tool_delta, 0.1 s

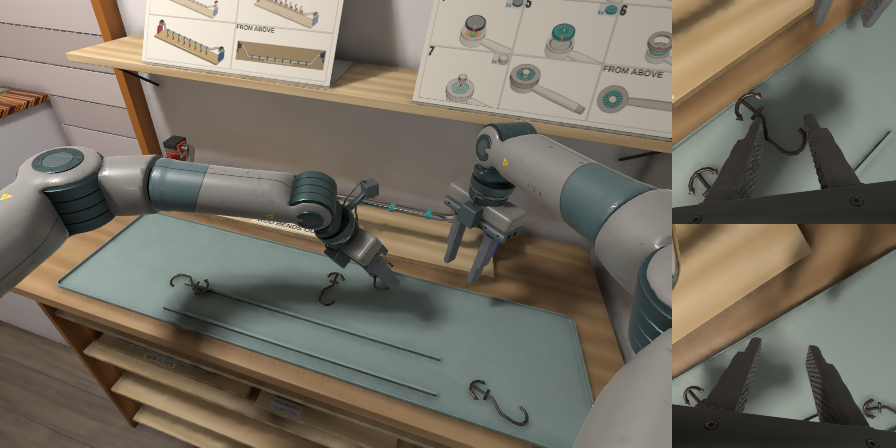R 267 501 501, 0 100 0, 54 0 -84, 50. L 112 527 492, 53 83 19, 59 -20 -78, 45. Base. Camera 599, 2 63 78, 100 -3 0

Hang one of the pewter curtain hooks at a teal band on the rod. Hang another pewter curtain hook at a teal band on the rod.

R500499501500500500500 L540473485479500459490 B500500500
